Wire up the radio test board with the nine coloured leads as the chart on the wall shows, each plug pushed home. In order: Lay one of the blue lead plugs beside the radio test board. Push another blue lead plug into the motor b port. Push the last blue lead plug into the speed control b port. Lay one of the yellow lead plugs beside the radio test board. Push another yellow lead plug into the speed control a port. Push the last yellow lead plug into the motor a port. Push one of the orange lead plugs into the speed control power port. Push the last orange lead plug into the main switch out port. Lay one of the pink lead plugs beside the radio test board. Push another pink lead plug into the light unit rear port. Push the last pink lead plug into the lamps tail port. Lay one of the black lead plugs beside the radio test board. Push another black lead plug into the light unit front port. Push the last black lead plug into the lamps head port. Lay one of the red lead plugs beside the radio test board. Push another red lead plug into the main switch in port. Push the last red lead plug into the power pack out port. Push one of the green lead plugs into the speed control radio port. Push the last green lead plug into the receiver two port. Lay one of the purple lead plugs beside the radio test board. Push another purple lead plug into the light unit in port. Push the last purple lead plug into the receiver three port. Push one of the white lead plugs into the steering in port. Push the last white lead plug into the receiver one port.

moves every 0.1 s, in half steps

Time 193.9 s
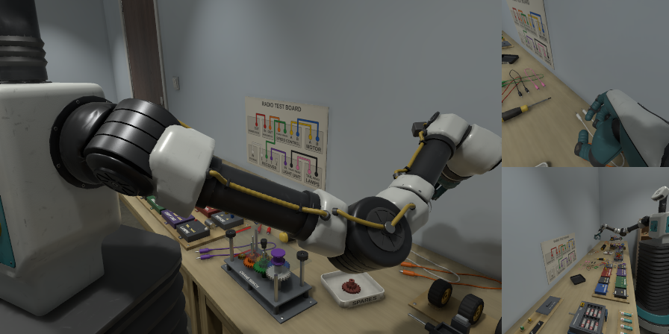C518 R591587432454586523546500589008t517530606i518563608m506543574r490540566l479539560e539565354

B495464510
B495467509
B496472507
B497478506
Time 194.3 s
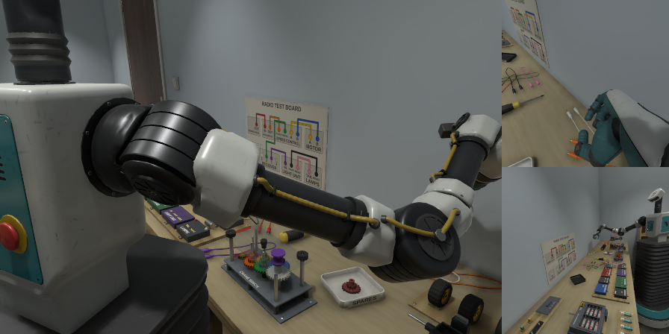C518 R601587429454586522544500590008t517530606i518563608m506543574r490540566l479539560e551565349

B498483505
B498488503
hold
hold
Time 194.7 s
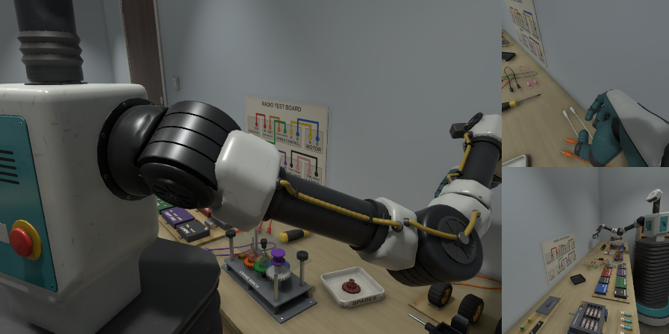C518 R605587428453586522542500591008t517530606i518563608m506543574r490540566l479539560e556565347

hold
hold
hold
hold
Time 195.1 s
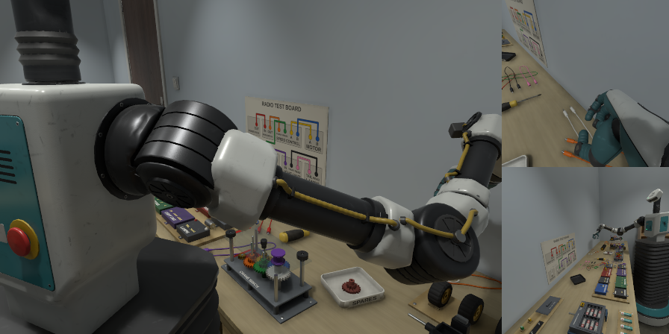C518 R605587428454586522543500591008t517530606i518563608m506543574r490540566l479539560e556565347

hold
hold
hold
R495500498
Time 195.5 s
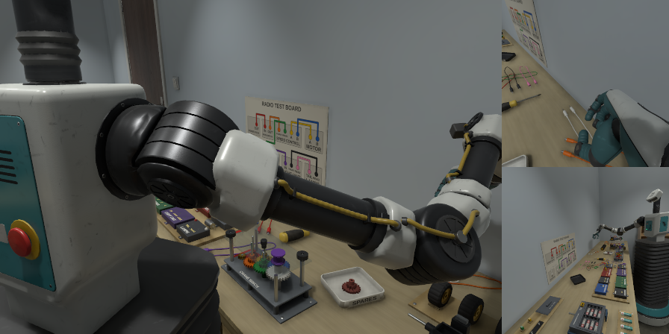C518 R605587428454586522542500591008t517530606i518563608m506543574r490540566l479539560e556565347

R496522497
R496550495503500501500
R495578494
R494594492
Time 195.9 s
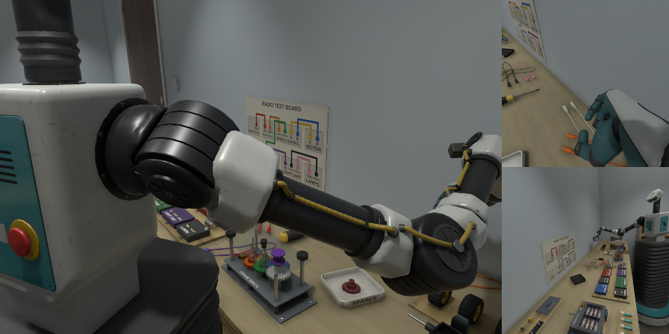C518 R605599427453585523542499591008t517530606i518563608m506543574r490540566l479539560e555567346

R495598494
R495596494
R493586495
R495574494
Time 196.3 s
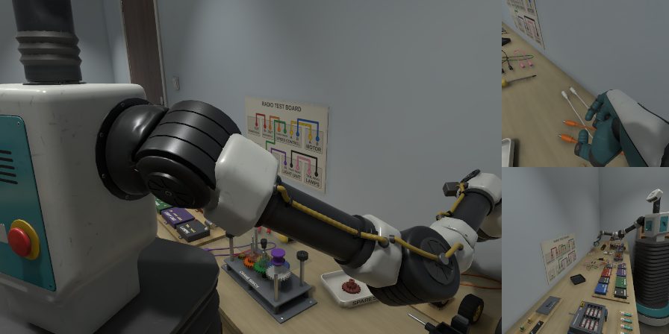C518 R604618426453585523542499591008t517530606i518563608m506543574r490540566l479539560e551573348

R495558494499502498500
R496542495
R495522498
R496506497
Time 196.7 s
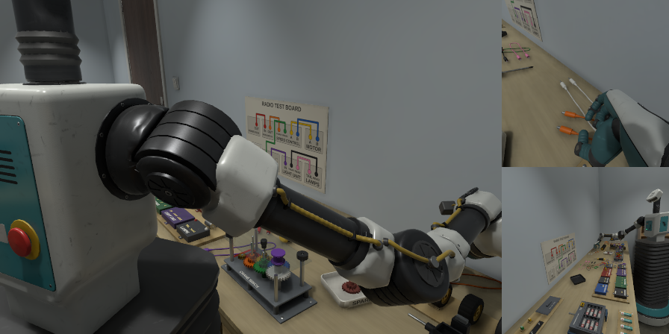C518 R604626425453585523543500590008t517530606i518563608m506543574r490540566l479539560e550575350

hold
R496496497
hold
R490504503
R477522509499498498500
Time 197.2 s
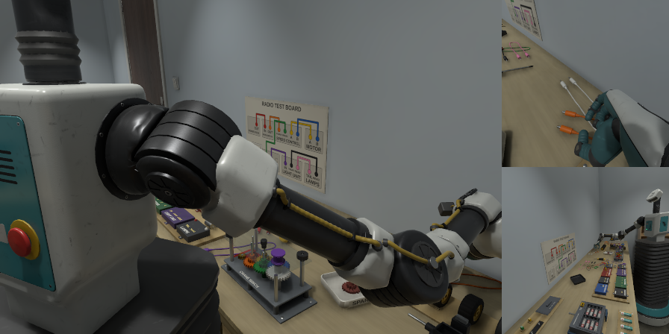C518 R603627426454586523543500590008t517530606i518563608m506543574r490540566l479539560e549576350

R468534513
R469538515498498501500
R477530511498498501500
R485526505
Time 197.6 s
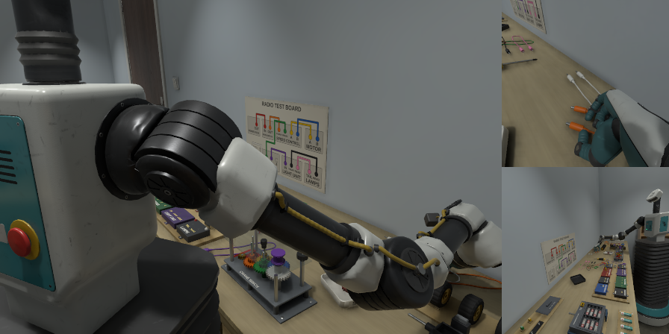C518 R598635428453586521542501591008t517530606i518563608m506543574r490540566l479539560e546579352

R489516501
R484506503
R475498508
R468496513
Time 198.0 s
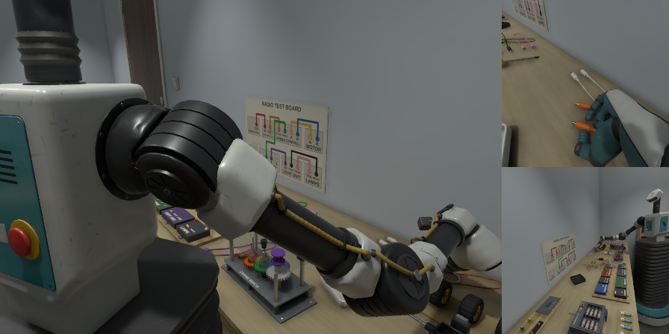C518 R596637429453586521542501591008t517530606i518563608m506543574r490540566l479539560e545581351

R472496511
hold
R499496498
R510496493
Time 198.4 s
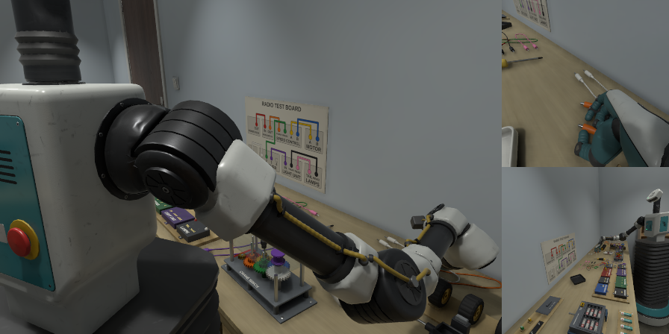C518 R593637431453586521542501591008t517530606i518563608m506543574r490540566l479539560e544583350

R512496492
R506496495
R500496496
hold
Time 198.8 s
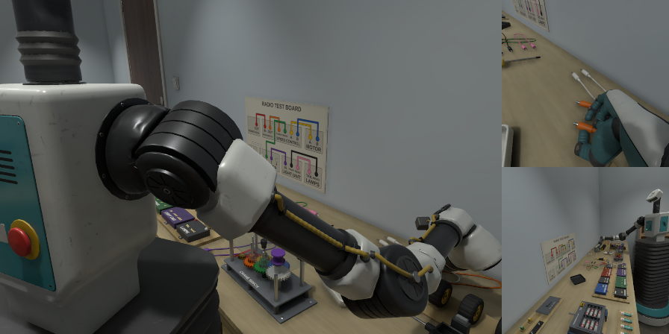C518 R595637430453586521542501591008t517530606i518563608m506543574r490540566l479539560e544582351

hold
hold
hold
hold
R499496498
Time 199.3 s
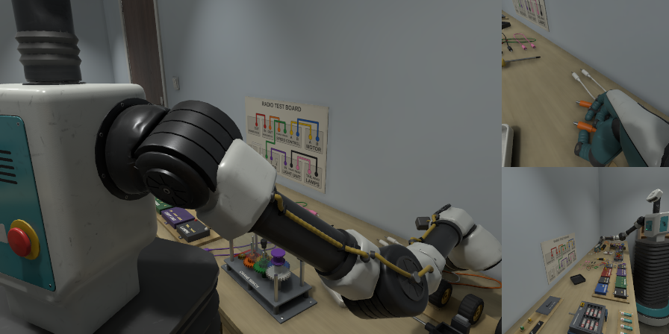C518 R595637430453586521542501591008t517530606i518563608m506543574r490540566l479539560e545582351

R501496497
R501496497
hold
hold
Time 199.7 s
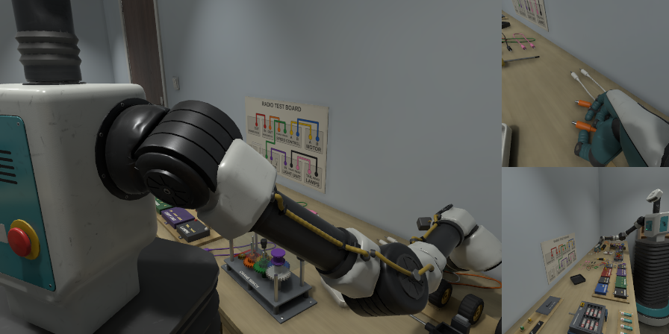C518 R596637429453586521542501591008t517530606i518563608m506543574r490540566l479539560e545582352

hold
R497498499t500505500i501495500
R497502499
Ri500495500
Ri500495500
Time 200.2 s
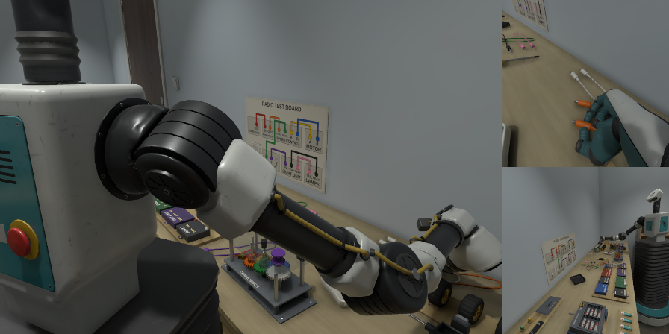C518 R596638429453586521542500591002t518534607i518559608m506543574r490540566l479539559e545581352

Rt501502498i501495498
Rt502513492i503486491m500500498r500501498l500501498
Rt503522486i505479485m500500497r500500497l500500497
Rt503524484i505478483m500500497r500500497l501500497
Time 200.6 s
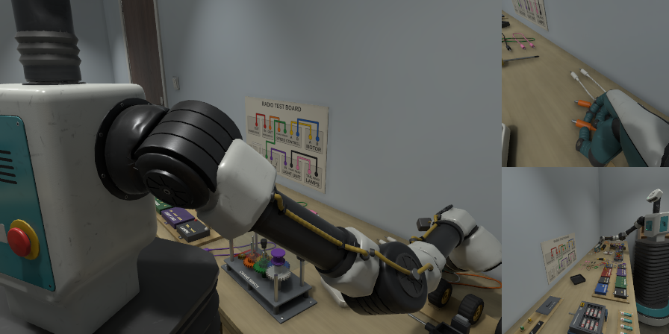C518 R596638430454586521542500591000t518535606i519556607m507543572r490540564l479539558e545581352

Rm500500497r500500497l501500498
Rm500500497r500500497l501501498
R496496497i505477483m500500497r500500497l500500498
R496492497t503524484m500500497r500500497l500500498
